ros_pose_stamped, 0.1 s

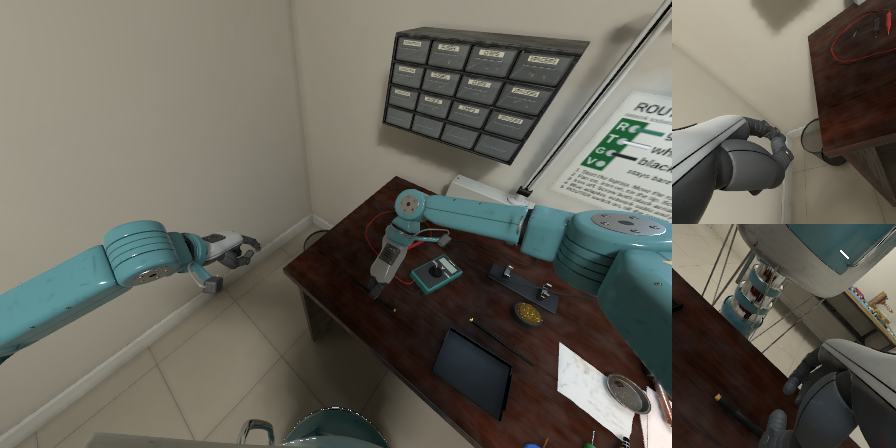R 436 -94 820, 0 0 -100, -80 60 0, 12, tips 18 28 106, 18 66 108, 6 43 74. L 417 240 903, 0 0 -100, -99 17 0, 0, tips 33 -78 95, 29 -110 121, 5 -40 64. Base. Head 3 47. Camera 156 5 1343, 68 4 -73, 6 -100 0
right_pose: {position: {x: 0.4355, y: -0.0941, z: 0.8198}, orientation: {x: -0.446, y: 0.895, z: 0.001, w: 0.000}}
right_gripper: {position: 0.0117}
right_thumb: {thumb_x: 0.0176, thumb_y: 0.0282, thumb_z: 0.1062}
right_index: {index_x: 0.0175, index_y: 0.0664, index_z: 0.1077}
right_middle: {middle_x: 0.0062, middle_y: 0.0435, middle_z: 0.0742}
left_pose: {position: {x: 0.4173, y: 0.2399, z: 0.9031}, orientation: {x: 0.644, y: -0.765, z: -0.001, w: 0.001}}
left_gripper: {position: 0.0000}
left_thumb: {thumb_x: 0.0325, thumb_y: -0.0779, thumb_z: 0.0946}
left_index: {index_x: 0.0291, index_y: -0.1100, index_z: 0.1211}
left_middle: {middle_x: 0.0054, middle_y: -0.0403, middle_z: 0.0638}
base: {forward: 0.0000, left: 0.0000, turn_left: 0.000}
head: {pan: 0.060, tilt: 0.815}

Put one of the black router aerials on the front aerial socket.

right_pose: {position: {x: 0.4360, y: -0.0935, z: 0.8158}, orientation: {x: -0.446, y: 0.895, z: 0.001, w: 0.000}}
right_gripper: {position: 0.0121}
right_thumb: {thumb_x: 0.0176, thumb_y: 0.0281, thumb_z: 0.1062}
right_index: {index_x: 0.0175, index_y: 0.0661, index_z: 0.1074}
right_middle: {middle_x: 0.0062, middle_y: 0.0439, middle_z: 0.0742}
left_thumb: {thumb_x: 0.0333, thumb_y: -0.0781, thumb_z: 0.0943}
left_index: {index_x: 0.0291, index_y: -0.1103, index_z: 0.1209}
left_middle: {middle_x: 0.0054, middle_y: -0.0403, middle_z: 0.0637}
head: {pan: 0.058, tilt: 0.815}
